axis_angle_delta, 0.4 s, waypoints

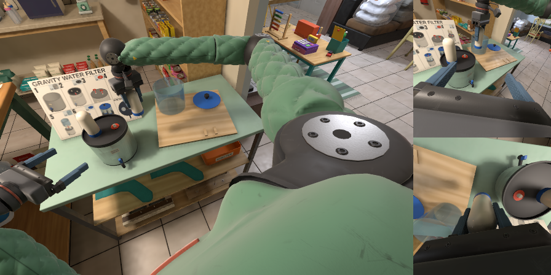R 750 -261 244, 0 0 -100, 3 100 0, 48. L 591 35 295, 38 -87 -29, -92 -38 -7, 110. Base. Camera 116 -58 732, 44 -45 -78, -71 -70 0

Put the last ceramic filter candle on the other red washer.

right position: 4.0 8.6 3.2; rotation: 0.00 0.00 1.00 33.2; gripper: 3.8
left position: 0.0 0.0 0.0
base: 0.0 0.0 0.0
